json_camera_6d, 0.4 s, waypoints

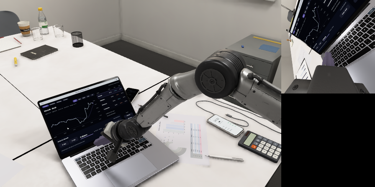R -146 169 852, -59 34 73, 72 63 29, 0. Camera 694, 1 -85 -53
{"arm": {"position": [-0.146, 0.169, 0.852], "rotation": [0.363, -0.695, 0.621, 0.719, 0.632, 0.287], "gripper": 0.000}}

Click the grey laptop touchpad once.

{"arm": {"position": [-0.068, 0.203, 0.847], "rotation": [0.318, -0.661, 0.679, 0.859, 0.505, 0.089], "gripper": 0.000}}
